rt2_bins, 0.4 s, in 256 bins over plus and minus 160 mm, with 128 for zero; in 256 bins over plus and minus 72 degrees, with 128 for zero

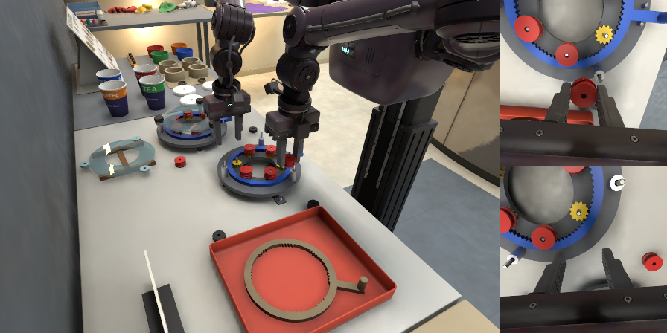R 454 -82 90, 0 0 -100, 100 0 0, 46. L 373 92 107, 0 0 -100, -100 0 0, 31. Base. Camera 714 591 519, -35 -73 -59, -90 43 1

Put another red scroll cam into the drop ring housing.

0 192 97 127 128 128 128 149 110 82 111 128 128 128 219 128 128 128
